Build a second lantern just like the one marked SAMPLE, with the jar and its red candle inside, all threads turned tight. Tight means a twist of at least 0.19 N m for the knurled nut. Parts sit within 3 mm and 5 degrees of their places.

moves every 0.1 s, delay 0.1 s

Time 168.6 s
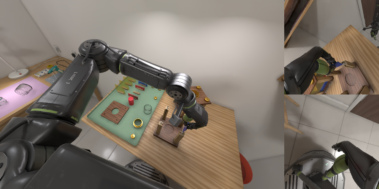C548 R571746184464576554550565443096t515488623i521606624m504606625r487607622l472604602e561619170 L555600292500599512409496541000t514461624i524449625m506447625r490458556l478458551e465540328 E519548

L493500503e494497500
L495500501
L499500498499500499500
L499500498499498499500
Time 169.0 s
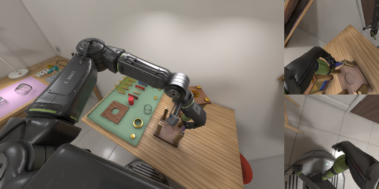C548 R571745184464576554550565443096t515488623i521606624m504606625r487607622l472604602e561619169 L554600292501599512409496541000t515461624i525449626m506447625r490457556l478458551e464539328 E519548

L498500499499497499500
L498500500500497500500
L498500500500499500500
L499499499499504500500
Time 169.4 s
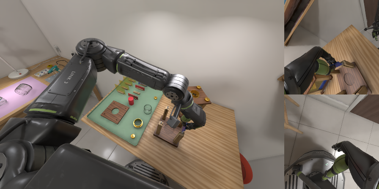C548 R571745184464576554550565443096t515488623i521606624m504606625r487607622l472604602e561619169 L554601292501599511407497537000t515461624i525449626m506447625r490457556l478458551e464539328 E519548

L500499499499508500500
L500500500499506500500
L500500500499502501500
L499499501499496501500
